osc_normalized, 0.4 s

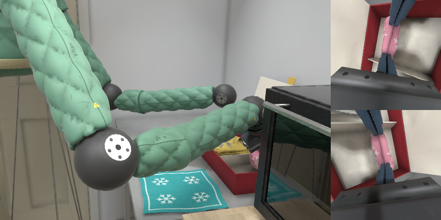R 809 -301 102, 49 22 -85, 87 -9 48, 2. L 819 -207 103, 43 -34 -84, -87 9 -48, 3. Base. Camera 198 -1071 506, 30 92 -26, 95 -31 1

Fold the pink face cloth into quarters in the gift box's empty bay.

[-0.011, 0.001, -0.005, 0.000, 0.000, 0.000, 0.93, -0.010, 0.000, 0.001, 0.000, 0.000, 0.000, 0.94, 0.000, 0.000, 0.000]
